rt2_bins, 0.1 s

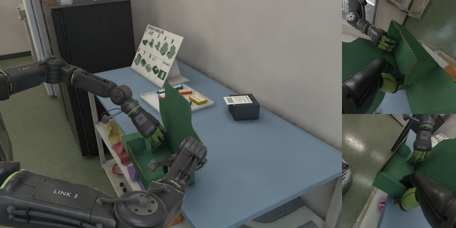R 513 -95 786, 0 3 -100, 11 99 3, 29, tips 16 30 123, 21 71 125, 5 76 125, -12 84 121, -28 90 109. L 555 113 805, 48 -1 -88, 1 100 -1, 0, tips 16 -38 124, 21 -51 126, 6 -49 125, -12 -47 121, -27 -47 109. Base. Camera 190 -745 1437, 39 78 -48, 88 -47 -3

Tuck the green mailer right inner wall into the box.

0 128 128 127 130 128 129 227 128 130 128 128 127 128 128 127 128 128 128 128 128 128 128 128 128 128 128 128 128 255 128 128 128 128 128 128 128 128 128 128 128 128 128 128 128 128 128 128
